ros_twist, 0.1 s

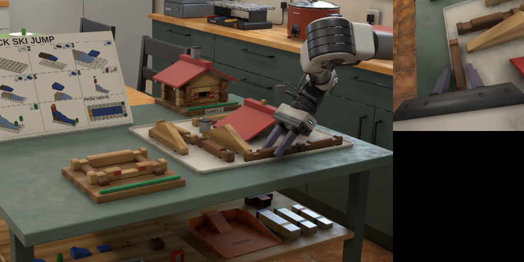R 583 197 28, 21 62 -75, 95 -31 1, 40. Base. Camera -326 1529 545, 63 -72 -28, -75 -67 2

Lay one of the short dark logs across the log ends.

twist: {linear: {x: 0.000, y: 0.000, z: 0.000}, angular: {x: 0.00, y: 0.00, z: 0.00}}
gripper: {position: 0.000}
cmd_vel: {linear: {x: 0.000, y: 0.000}, angular: {z: 0.00}}
